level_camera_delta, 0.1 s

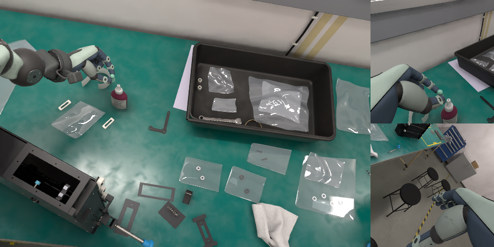R 75 550 -248, 0 100 0, 100 0 -9, 81, tips 13 -10 103, 18 89 104, 3 90 105, -11 90 102. L -72 743 414, 62 77 -15, -24 1 -97, 2, tips 13 -29 104, 13 -50 105, 5 -38 54, -9 -36 48. Camera 883, 13 92 38, 99 -14 0

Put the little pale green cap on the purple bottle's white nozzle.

R500500500500500500500 L505501498500500499498t501493498i501506498m500500500r500500500
